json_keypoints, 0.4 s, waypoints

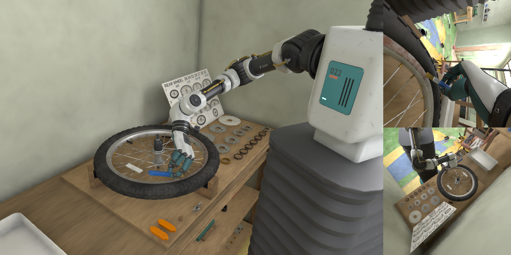R 361 -302 928, 62 15 -77, -23 97 0, 9, tips 15 32 125, 24 55 125, 6 57 125, -10 43 56, -22 42 51. Base. Camera 645 387 1477, -40 -80 -45, -90 43 4
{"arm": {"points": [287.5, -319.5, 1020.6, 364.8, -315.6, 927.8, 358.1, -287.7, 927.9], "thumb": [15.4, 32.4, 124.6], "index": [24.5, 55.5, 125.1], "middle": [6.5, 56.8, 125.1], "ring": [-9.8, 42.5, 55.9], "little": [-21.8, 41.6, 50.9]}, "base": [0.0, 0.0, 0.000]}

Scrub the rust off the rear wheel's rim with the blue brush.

{"arm": {"points": [282.2, -322.9, 1020.4, 357.1, -312.1, 926.8, 351.7, -292.8, 926.8], "thumb": [18.2, 53.9, 117.1], "index": [21.7, 44.5, 120.5], "middle": [5.7, 49.1, 121.5], "ring": [-9.9, 42.6, 55.8], "little": [-21.0, 40.8, 51.6]}}
